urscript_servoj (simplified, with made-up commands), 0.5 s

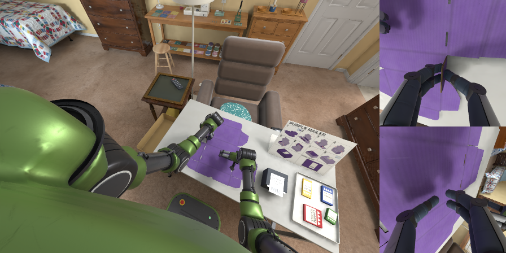R joints -14 4 79 2 -72 -77, 508 -25 765, 12 70 -70, -13 71 69, 13, tips 0 -16 146, 12 14 147, -12 14 147. L joints -14 23 61 -27 -90 -75, 587 116 781, 0 -20 -98, 0 98 -20, 0, tips 0 9 144, 12 -6 146, -12 -5 146. Torso joints 683. Base. Camera 104 21 1674, 48 24 -84, 44 -90 -1
right: servoj([-0.2414, 0.0650, 1.3852, 0.0279, -1.2564, -1.3466])
right: rq_move(230)
right: set_thumb([0.000, -0.016, 0.146])
right: set_index([0.012, 0.014, 0.147])
right: set_middle([-0.012, 0.014, 0.147])
left: servoj([-0.2398, 0.3951, 1.0646, -0.4735, -1.5774, -1.3065])
left: rq_move(255)
left: set_thumb([0.000, 0.009, 0.144])
left: set_index([0.012, -0.006, 0.146])
left: set_middle([-0.012, -0.005, 0.146])
set_torso([0.683])
set_base([0.000, 0.000, 0.0000])

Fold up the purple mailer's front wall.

right: servoj([-0.2337, 0.0724, 1.3698, 0.0326, -1.2510, -1.3552])
right: set_thumb([0.000, -0.015, 0.146])
right: set_index([0.012, 0.015, 0.147])
right: set_middle([-0.012, 0.015, 0.147])
left: servoj([-0.2435, 0.4062, 1.0428, -0.4747, -1.5727, -1.3005])
left: set_thumb([0.000, -0.011, 0.133])
left: set_index([0.012, 0.013, 0.137])
left: set_middle([-0.012, 0.013, 0.137])
set_base([-0.062, 0.101, -0.0242])
